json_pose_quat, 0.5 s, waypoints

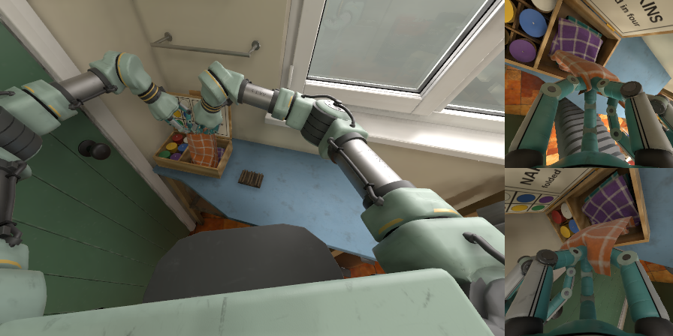R 613 125 213, 34 37 -86, -90 -15 -42, 1, tips 0 -9 144, 7 5 144, -8 1 143. L 632 187 212, 13 -37 -92, 66 -66 36, 3, tips 0 11 145, 8 -4 145, -9 -2 145. Base. Head -6 52. Camera 103 -6 618, 61 -6 -79, -10 -100 0
{"right": {"position": [0.613, 0.125, 0.213], "rotation": [0.261, -0.757, 0.599, -0.018], "gripper": 0.001, "thumb": [0.000, -0.009, 0.144], "index": [0.007, 0.005, 0.144], "middle": [-0.008, 0.001, 0.143]}, "left": {"position": [0.632, 0.187, 0.212], "rotation": [0.200, 0.911, 0.359, -0.008], "gripper": 0.003, "thumb": [0.000, 0.011, 0.145], "index": [0.008, -0.004, 0.145], "middle": [-0.009, -0.002, 0.145]}, "base": [0.000, 0.000, 0.000], "head": [-0.100, 0.902]}

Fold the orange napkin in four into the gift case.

{"right": {"position": [0.635, 0.117, 0.186], "rotation": [0.265, -0.748, 0.607, -0.039], "gripper": 0.000, "thumb": [0.000, 0.000, 0.138], "index": [-0.007, -0.004, 0.134], "middle": [0.007, -0.004, 0.134]}, "left": {"position": [0.655, 0.179, 0.185], "rotation": [0.210, 0.912, 0.351, 0.008], "gripper": 0.000, "thumb": [0.000, 0.007, 0.143], "index": [0.001, -0.001, 0.142], "middle": [-0.003, -0.001, 0.141]}}
